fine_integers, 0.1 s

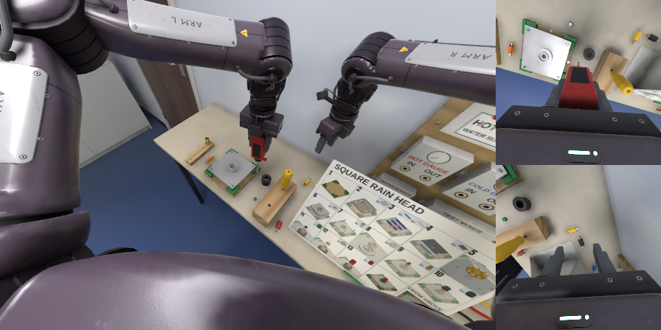R 553 -189 210, 0 0 -100, 67 -74 0, 50. L 492 33 242, 0 0 -100, -29 -96 0, 42. Base. Camera 130 11 635, 57 9 -81, 16 -99 0
55328,-18861,20951,29276,11281,-27,4996,49196,3303,24166,31068,-4613,1,4186,0,0,0

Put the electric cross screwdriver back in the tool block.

55333,-18896,20954,29273,11281,-23,4996,44882,1198,25514,30917,-5562,-12,3167,5,20,3
